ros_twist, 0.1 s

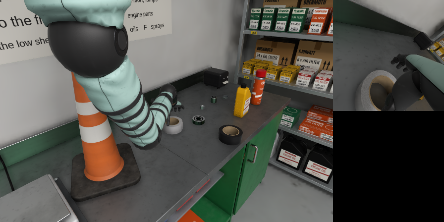R 527 361 69, 0 0 -100, 84 54 0, 96, tips 15 -31 111, 28 124 112, 5 125 113, -18 126 109, -44 119 90. Base. Camera -143 -323 645, 60 64 -48, 72 -69 -3

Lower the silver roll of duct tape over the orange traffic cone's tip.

twist: {linear: {x: -0.002, y: 0.005, z: -0.096}, angular: {x: 0.00, y: 0.00, z: 0.00}}
gripper: {position: 0.096}
thumb: {thumb_x: -0.001, thumb_y: 0.026, thumb_z: 0.025}
index: {index_x: -0.005, index_y: -0.021, index_z: 0.020}
middle: {middle_x: 0.000, middle_y: -0.025, middle_z: 0.020}
ring: {ring_x: 0.006, ring_y: -0.025, ring_z: 0.020}
little: {little_x: 0.003, little_y: -0.022, little_z: 0.019}
cmd_vel: {linear: {x: 0.000, y: 0.000}, angular: {z: 0.00}}
